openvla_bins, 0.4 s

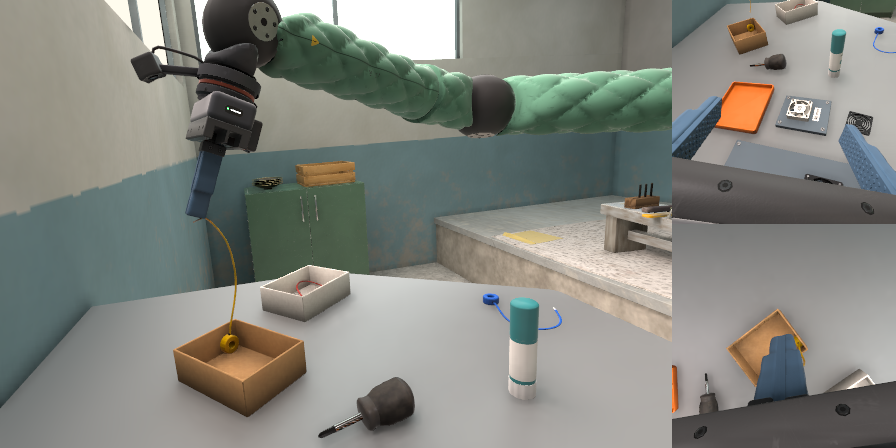R -157 -20 456, -26 97 3, -48 -15 86, 0. L 206 86 133, -47 27 84, 88 17 44, 110. Camera 260, -7 -98 -21

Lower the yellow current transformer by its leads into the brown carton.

162 134 107 128 128 128 0 128 128 128 128 128 128 255
